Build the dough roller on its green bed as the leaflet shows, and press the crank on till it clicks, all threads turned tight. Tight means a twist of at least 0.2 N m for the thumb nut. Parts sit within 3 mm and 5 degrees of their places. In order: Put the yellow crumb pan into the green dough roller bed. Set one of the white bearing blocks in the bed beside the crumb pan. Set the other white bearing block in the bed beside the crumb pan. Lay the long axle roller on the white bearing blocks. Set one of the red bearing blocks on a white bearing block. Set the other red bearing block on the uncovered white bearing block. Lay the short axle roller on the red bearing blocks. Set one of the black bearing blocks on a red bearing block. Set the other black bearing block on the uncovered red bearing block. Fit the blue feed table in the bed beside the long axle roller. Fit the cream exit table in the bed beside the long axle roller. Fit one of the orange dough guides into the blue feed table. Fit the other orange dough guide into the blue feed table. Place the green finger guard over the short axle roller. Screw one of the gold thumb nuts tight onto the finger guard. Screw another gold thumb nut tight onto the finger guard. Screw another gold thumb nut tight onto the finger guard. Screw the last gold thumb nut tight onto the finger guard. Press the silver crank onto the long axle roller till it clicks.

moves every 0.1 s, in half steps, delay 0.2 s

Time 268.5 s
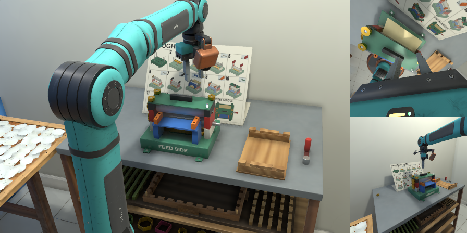C530 R499627535500600500586500551041

R401514559502444501500
R404518560502442501500
R406522561501440501500
R408524561501440502500
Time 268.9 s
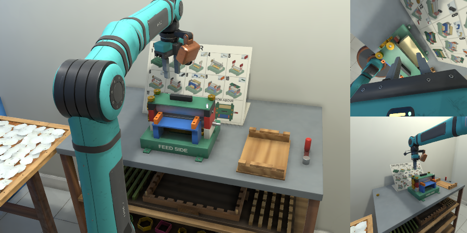C530 R481630547500600500562500578041

R410526560500440500500
R412528561500438500500
R412528561501438502500
R413530560501438502500
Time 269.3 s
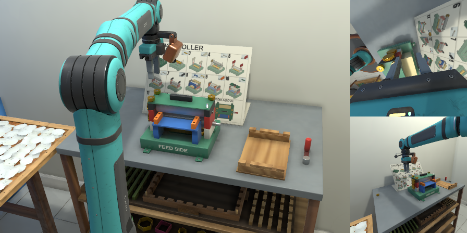C530 R464635559501600500527500596041

R415532562502440502500
R416534562502440500500
R416534564502440500500
R417538564500442502500
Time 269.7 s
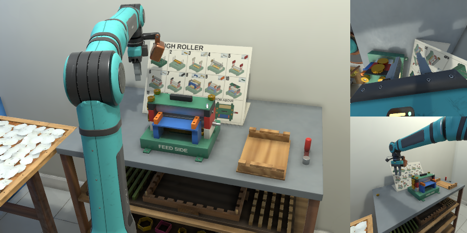C530 R446642572500600500483500598041

R417542565500444502500
R419544566502444501500
R418548564502446501500
R419552565502448501500
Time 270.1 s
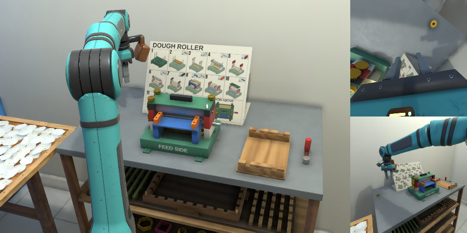C530 R433649583500600500452500588041

R423564564500450500500
R429572563502454501500
R443576551501462501500
R461574535501472501500
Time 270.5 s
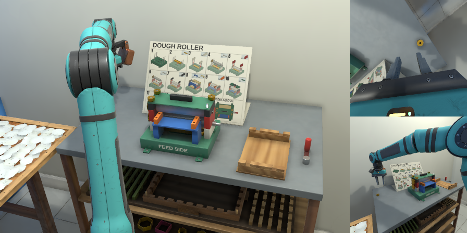C530 R416663597500600500424500565041

R478562517501482502500
R492546506501490502500
R498526501
R502510499500498500500
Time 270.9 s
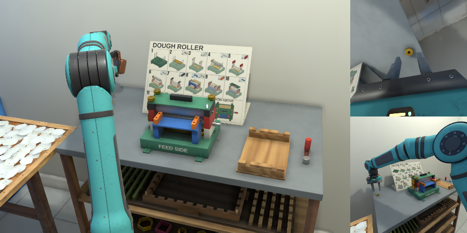C530 R412674601500600500417500556041

hold
hold
R501496497
hold
hold
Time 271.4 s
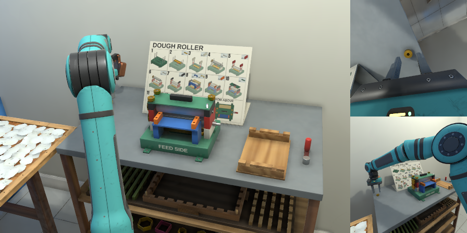C530 R412675601500600500416500555041

R503496498
hold
hold
R502496499
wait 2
R502508499500502500500
R502520499
